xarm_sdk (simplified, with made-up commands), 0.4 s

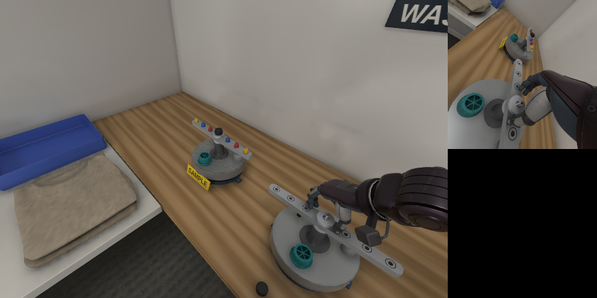R 443 -12 159, 4 0 -100, 57 82 2, 52, tips 12 4 104, 20 69 105, 5 67 106, -8 35 52, -18 34 46. Base. Camera 124 43 538, 66 40 -63, 52 -85 0
arm.set_servo_cartesian([443.3, -11.7, 158.6, 178.7, 2.0, 145.4])
arm.set_gripper_position(543)
arm.move_thumb(12.3, 3.8, 104.4)
arm.move_index(20.1, 68.7, 105.5)
arm.move_middle(5.3, 67.1, 105.5)
arm.move_ring(-8.2, 34.8, 51.5)
arm.move_little(-18.4, 34.4, 46.3)
base.move(0.0, 0.0, 0.0)

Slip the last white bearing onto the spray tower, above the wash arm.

arm.set_servo_cartesian([436.5, -8.8, 183.9, 178.8, 2.0, 150.4])
arm.set_gripper_position(525)
arm.move_thumb(12.4, 7.0, 104.4)
arm.move_index(20.1, 67.7, 105.5)
arm.move_middle(5.3, 67.9, 105.6)
arm.move_ring(-8.2, 34.7, 53.5)
arm.move_little(-18.5, 33.9, 48.1)
